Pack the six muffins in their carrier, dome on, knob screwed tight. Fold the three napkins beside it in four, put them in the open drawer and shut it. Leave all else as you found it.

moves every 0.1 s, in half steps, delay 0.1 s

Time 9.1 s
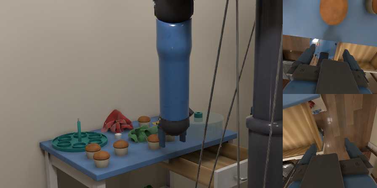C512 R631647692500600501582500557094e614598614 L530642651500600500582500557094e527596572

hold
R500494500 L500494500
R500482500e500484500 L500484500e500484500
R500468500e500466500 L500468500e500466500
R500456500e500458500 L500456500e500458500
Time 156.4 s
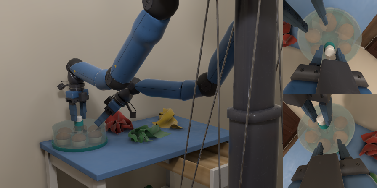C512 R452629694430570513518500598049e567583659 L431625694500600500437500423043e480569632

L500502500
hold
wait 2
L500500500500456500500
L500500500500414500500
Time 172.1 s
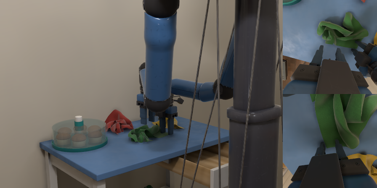C512 R528652721500600500426500568035e585588665 L506631695497600503566499575043e515587615

hold
hold
R502508499499498498497
hold
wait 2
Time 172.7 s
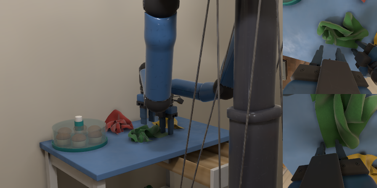C512 R528652721500600501426499567035e585588665 L506631695497600503566500575043e515587615

hold
R502508499499500498497
hold
R503506497499500498497
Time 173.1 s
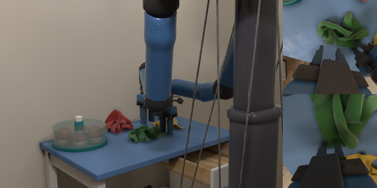C512 R528652721500600501426499567029e585588665 L506631695498600503566499575043e515587615

hold
R503508497499500498497
hold
R503506497499500498497
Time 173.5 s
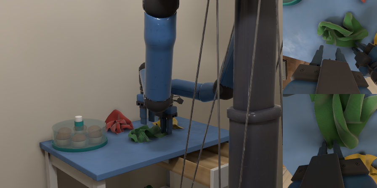C512 R528652721499600501426499567023e585588665 L506631695498600503566499575043e515587615

hold
R503506497497500500497
hold
R503506497499500498497
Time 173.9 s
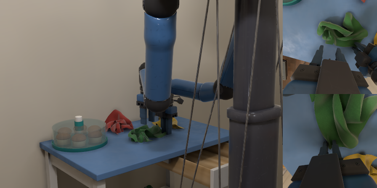C512 R528652721499600501426499567018e585588665 L506631695498600503566500575043e515587615

hold
R503506497497500497497
hold
R503508497499500498497
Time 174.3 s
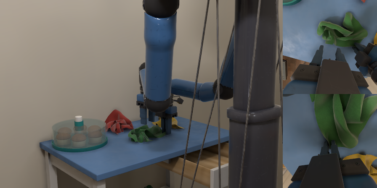C512 R528652721500600500426500567012e585588665 L506631695498600503566500575043e515587615

hold
R503508497499500498497
hold
hold
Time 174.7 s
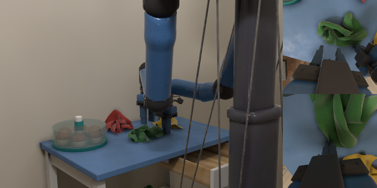C512 R528652721500600501426499567004e585588665 L506631695498600503566499575043e515587615

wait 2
R510492496
R520480496499502498500
R537478500500508500495
R554484498500516500500
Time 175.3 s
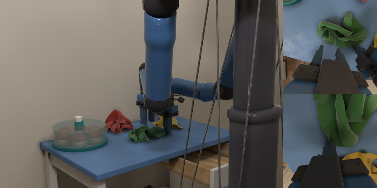C512 R531649721500600500427500568002e588589663 L506631695498600503566500575043e515587615

R564490497500518500500
R564494497500518500500
R560498498500518500500
R551498501499514498500
